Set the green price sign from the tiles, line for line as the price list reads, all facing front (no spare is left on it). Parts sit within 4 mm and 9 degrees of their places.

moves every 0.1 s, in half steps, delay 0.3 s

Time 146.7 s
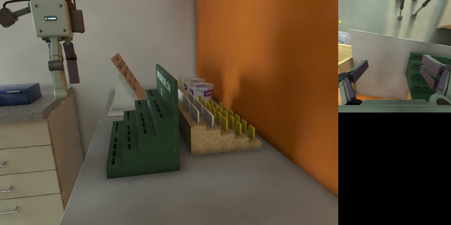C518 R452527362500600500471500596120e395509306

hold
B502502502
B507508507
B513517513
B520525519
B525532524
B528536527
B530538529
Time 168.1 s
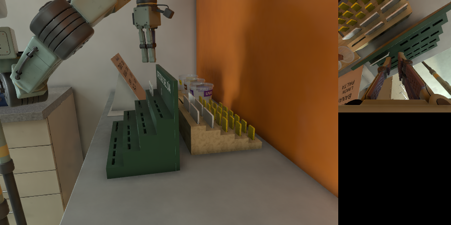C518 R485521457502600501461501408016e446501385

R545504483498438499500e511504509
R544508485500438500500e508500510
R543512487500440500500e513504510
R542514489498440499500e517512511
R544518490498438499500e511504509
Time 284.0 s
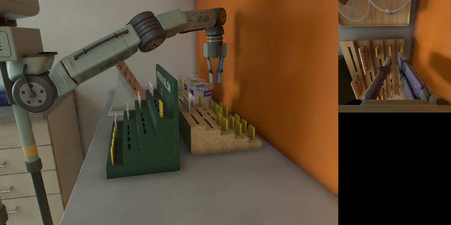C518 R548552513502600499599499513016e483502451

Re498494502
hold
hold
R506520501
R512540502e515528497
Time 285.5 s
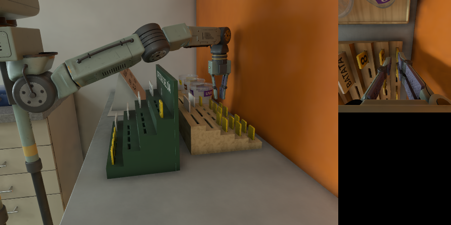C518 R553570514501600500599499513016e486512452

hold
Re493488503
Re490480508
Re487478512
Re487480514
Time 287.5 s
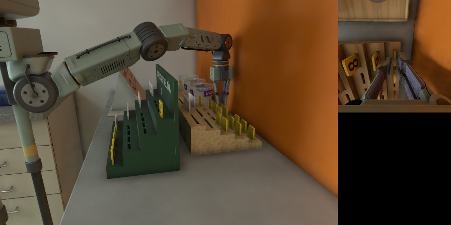C518 R555576514502600500599498514016e485510456

hold
hold
R500500500500500500484
hold
hold
hold
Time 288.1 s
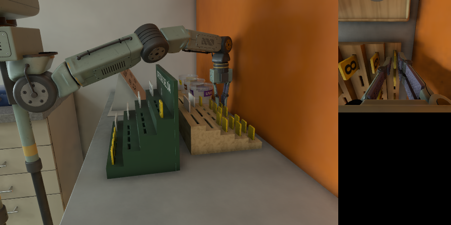C518 R555578514502600500599498514016e485511456

hold
hold
hold
hold
R500498500
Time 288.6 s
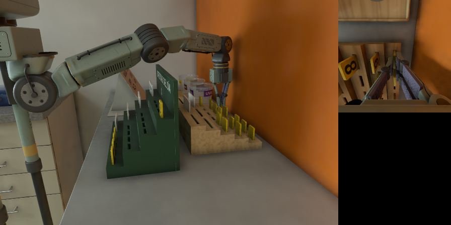C518 R555578514502600500599498514004e485511456

R500496500
R500484500e501502496
R500468500e501502494
R500450498e500498498
R500434500e497498505
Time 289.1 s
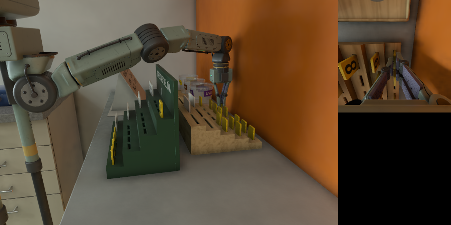C518 R555578514502600500599498514004e485511456

R498444502e494498507
R493470503
R470474506500508500500
R432454512500524500500e497452448
R401432514500540500500e496452432
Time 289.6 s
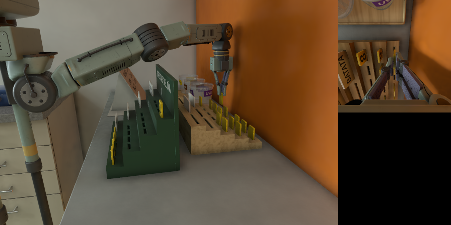C518 R555565514502600500599498514004e485511456

R392424510502552500500e498464434
R391426506502562502500e498478442
R392428500501566504500e504494454
R397432493502564502500e502496462
R402436488502564502500e497490465
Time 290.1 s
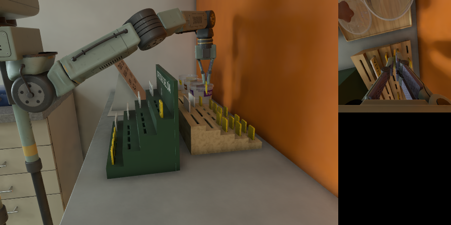C518 R536551517503600500599497487004e484500443

R404438482502566502500e494486470
R405440474501568504500e490480469
R411446467499566504500e489480467
R413446459499566504500e487480463
R417450450502566502500e487484456
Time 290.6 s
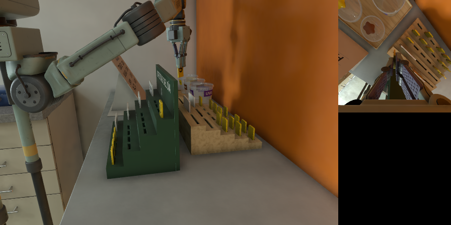C518 R508533515504600501574498432004e483497431

R425454441502564502500e484484450
R431458428501566504500e476478438
R439464420501566504500e480488432
R450470408500566502500e476492421
R464480398499566504500e462490408
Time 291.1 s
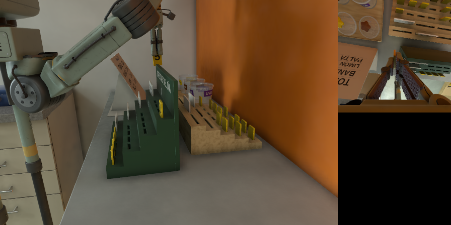C518 R485519503504600501522500402004e479491419

R477488395501566504500e450490399
R489496389502566502500e443498394
R502502386502564502500e438506397
R513510382501566504500e433516400
R523518380501566504500e430522404
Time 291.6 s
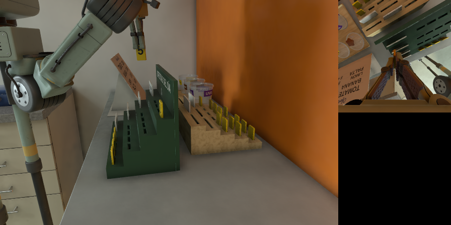C518 R474512478504600501461502408004e469488395

R533526380500566502500e431528412
R543534384500564502500e422520424
R548540388502562502500e420520434
R550546398502550500500e440528446
R547552414500536498500e464538458
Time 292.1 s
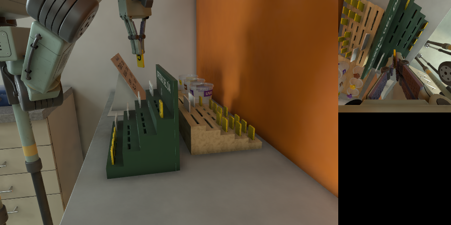C518 R478515447503600501416503446004e452493368

R538554438498522500500e480534469
R523550466
R511546486
R503546495
R500540498
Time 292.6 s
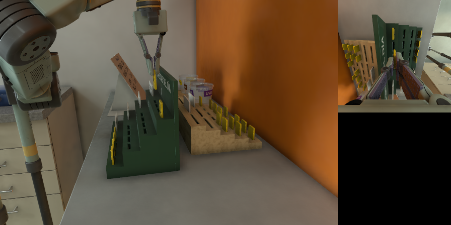C518 R489528422502600501401502484004e438501355

R500530500
R500518502
hold
R500502500
hold
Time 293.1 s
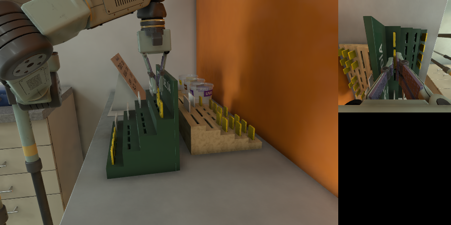C518 R491539420503600500401503484004e437506352

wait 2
R502504500502500500500
R502508500
R500510500
R500510500
R500510500
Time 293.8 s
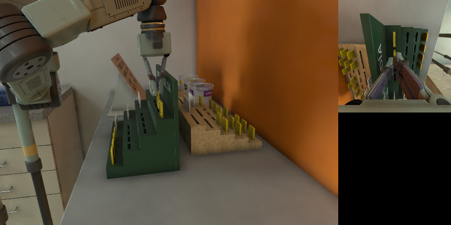C518 R491541421502600501401502484004e437507352

R500512500
R500512500
R500512500
R500510500
R500510500
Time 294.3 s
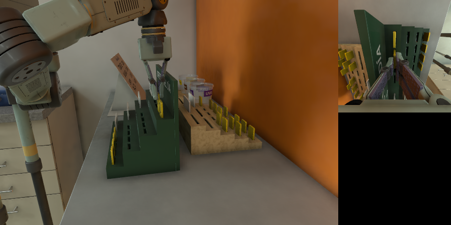C518 R491543421502600501401502484004e437508351

R500510500
R500510500
R500500500
hold
hold
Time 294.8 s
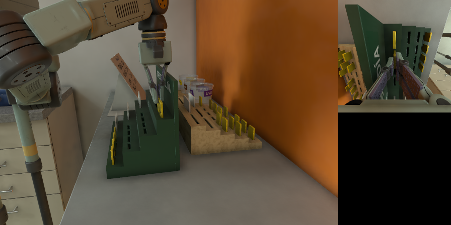C518 R491546421503600501401503484004e437509351

hold
hold
hold
R500500500500500500510
hold
hold
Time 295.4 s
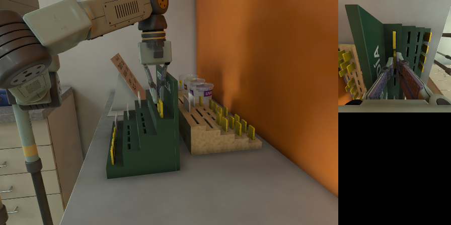C518 R491546421502600501401502484004e437509351

hold
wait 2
R500496500
R500484500
R500468500
R500470500
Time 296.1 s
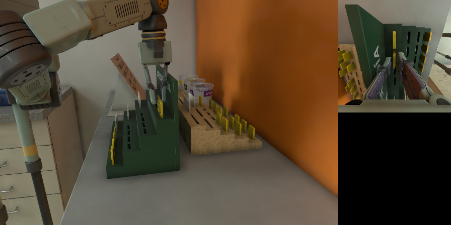C518 R491546421502600501401502484016e437509351

R500484502
R495492513500498500500
R487490532500492500500
R478480557498476500500
R471474578498454500500
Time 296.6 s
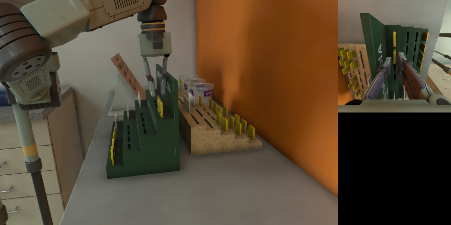C518 R491540421502600501401503484016e437506352

R470472586500442500500e565490542
R474472582500438500500e570494547
R479470581498436500500e570492554
R483470578498436500500
R490470578500436502500
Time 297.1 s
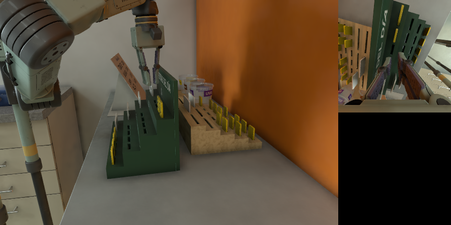C518 R485535437503600501410503456016e447502359

R499472573500438502500
R510472570500438500500
R523470566500436500500
R540476553500438500500
R557484539500438500500e536506553
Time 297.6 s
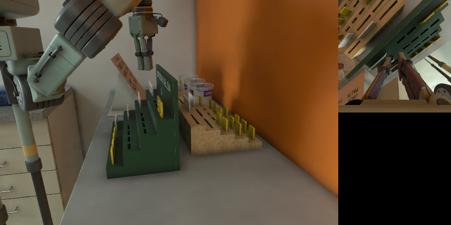C518 R481527456502600500446501416016e464499375

R568494518498438500500e522506533
R571502501498438500500e509502516
R572508487500438498500e507510504
R574514481500436498500e503508496
R570522476500436498500e503510495
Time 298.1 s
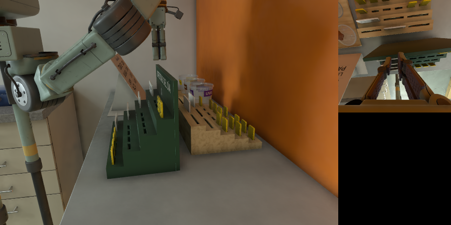C518 R492521470501600500503500400016e476500391

R569526472500438498500e500506492
R566530469500438500500e500512490
R566534467498436500500e506518493
R566540467500436498500e502514490
R564546469500438498500e504518491
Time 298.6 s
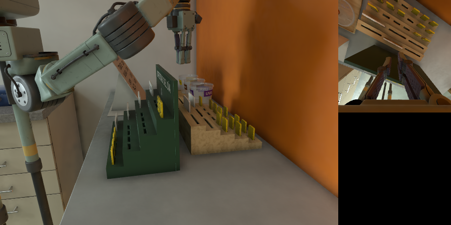C518 R512525466500600500562500422016e477502391

R560554468500438498500e510530492
R558562469500436500500e506524491
R553572470498436500500e506528489
R543576478498442498500
R532576486500458498500e506532489
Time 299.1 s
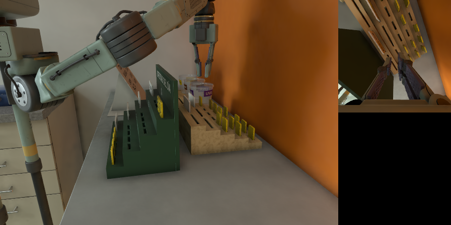C518 R530537457500600500595500470016e479508390

R518570492500480500500e495510487
R507552495500494498500
R502538498
R500522500
R500510500
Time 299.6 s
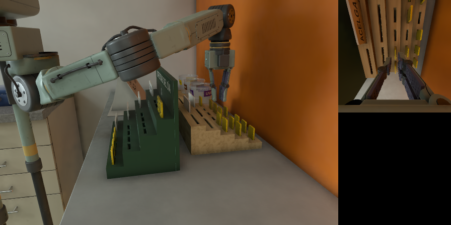C518 R540556452500600500599500513016e480515387

hold
hold
R500510500500500502500
R500520500
R502526500
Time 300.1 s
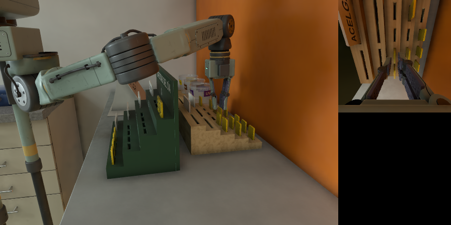C518 R540562452501600500599499513016e480517386

R500526500
R500522500
R500516500
hold
hold
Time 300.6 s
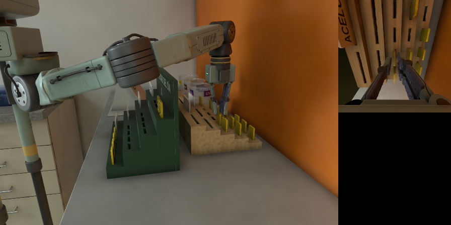C518 R540567452500600500599500513016e481519386

R500500500
hold
R500500500500500500484
hold
hold
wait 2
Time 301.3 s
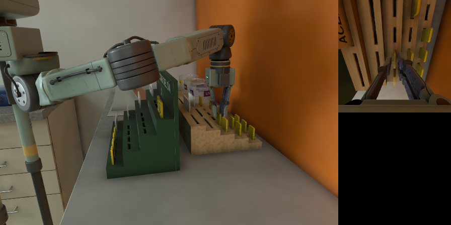C518 R540569452500600500599500513016e481520385

hold
hold
hold
hold
R500498500
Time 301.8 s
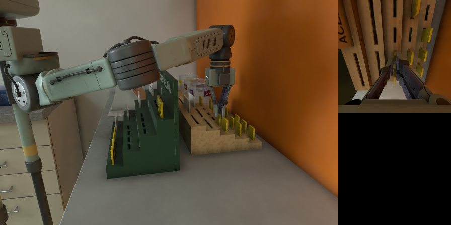C518 R540569452500600500599500513004e481520385

R500492500
R500476500
R500460500
R500438500
R498422500500504500500
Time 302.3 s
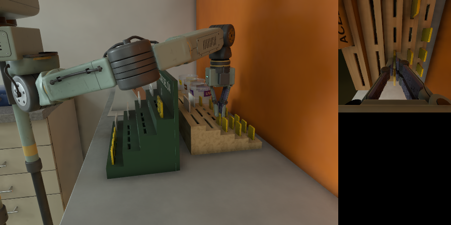C518 R540568452500600500599500513004e481520385

R490420498500520500500
R482424496500540500500
R475432495500554500500
R471440494500560500500
R468444495500562500500
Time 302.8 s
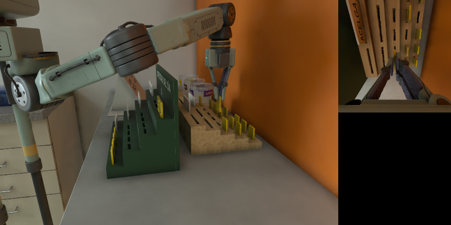C518 R540552452500600500600500507004e479511388

R466448495500564500500
R466452495500564500500
R464456495500564500500
R462460494502564500500e482484488
R462460494502564500500e482488488
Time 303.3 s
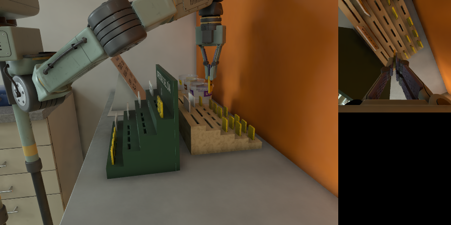C518 R533537451501600500591499459004e473500386

R463464492502564502500e484490488
R460466494500564502500e484490488
R459468491500564500500e479484485
R457470491500564500500e481490486
R457470489500564500500e477488485
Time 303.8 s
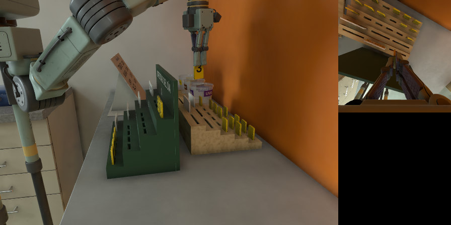C518 R522524449501600501547500412004e466494383

R457474489502562502500e477490483
R454474486502564500500e475490481
R454478484502564500500e468488479
R453482482500566500500e472494478
R451486479502564502500e466492477
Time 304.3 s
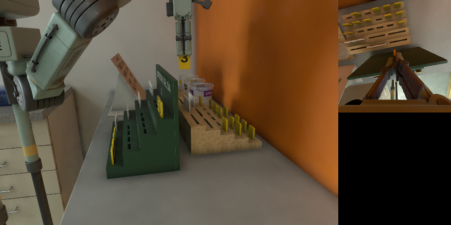C518 R510516446502600500489501401004e460490379

R452494474502564502500e453488470
R453504470502564502500e462504465
R460522469502564500500e478526461
R470540469502564500500e480532461
R479554475502564502500e485534464
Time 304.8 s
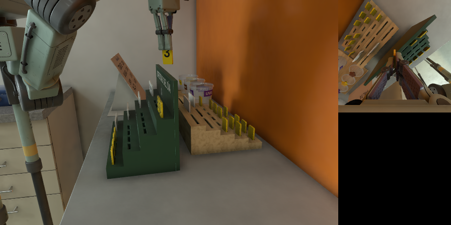C518 R497512441502600500435502424004e450488372

R485562483500558502500e490534469
R494570491500542500500e491530476
R499572496500524500500e490526478
R498560498502510500500
R500550500
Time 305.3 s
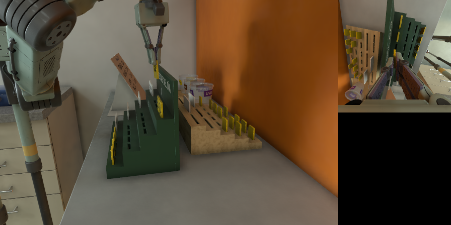C518 R489523434502600500404502473004e445496362

R500536500
R500524500
R500510500
hold
R500500500
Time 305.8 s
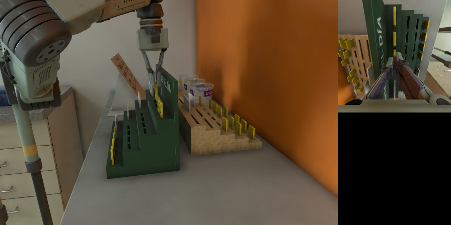C518 R489538433502600501401502484004e444501357

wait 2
R500504500498500500500
R500506500
R500508502
R500510500
R500512500
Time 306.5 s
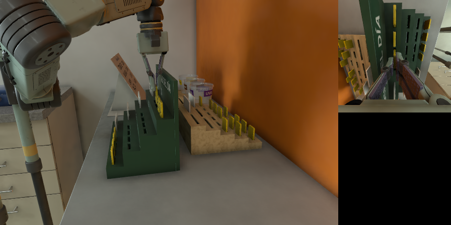C518 R489540433503600500401503484004e444502357

R500512500
R500510500
R500510500
R500512500
R500512500
